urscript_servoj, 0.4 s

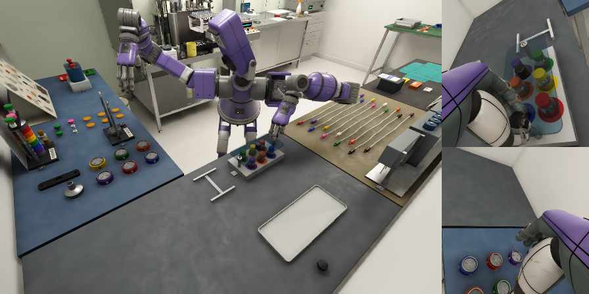R joints 54 118 23 90 -64 90 -169, 402 -418 307, 0 0 -100, 100 0 0, 96, tips 15 -12 123, 21 106 124, 4 106 125, -13 107 122. L joints 148 66 -80 136 92 -78 46, 419 146 104, -1 0 -100, -88 47 1, 20, tips 16 -30 124, 24 -65 125, 6 -64 125, -10 -43 56. Torso joints 250. Base. Camera 1198 -40 672, -77 -4 -64, -7 100 1
servoj([0.9406, 2.0634, 0.4036, 1.5754, -1.1098, 1.5770, -2.9500]) # right
rq_move(0) # right
set_thumb([0.015, -0.012, 0.123]) # right
set_index([0.021, 0.106, 0.124]) # right
set_middle([0.004, 0.106, 0.125]) # right
set_ring([-0.013, 0.107, 0.122]) # right
servoj([2.5885, 1.1606, -1.3885, 2.3817, 1.6124, -1.3572, 0.8035]) # left
rq_move(202) # left
set_thumb([0.016, -0.030, 0.124]) # left
set_index([0.024, -0.065, 0.125]) # left
set_middle([0.006, -0.064, 0.125]) # left
set_ring([-0.010, -0.043, 0.056]) # left
set_torso([0.250])
set_base([0.000, 0.000, 0.0000])

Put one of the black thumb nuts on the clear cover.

servoj([0.9414, 2.0601, 0.4008, 1.5791, -1.1130, 1.5759, -2.9493]) # right
servoj([2.4055, 1.1312, -1.3081, 2.0785, 2.1117, -1.3111, -0.3921]) # left
rq_move(241) # left
set_thumb([0.017, -0.047, 0.119]) # left
set_index([0.022, -0.056, 0.122]) # left
set_middle([0.006, -0.056, 0.122]) # left
set_torso([0.252])
set_base([0.000, 0.000, 0.0001])
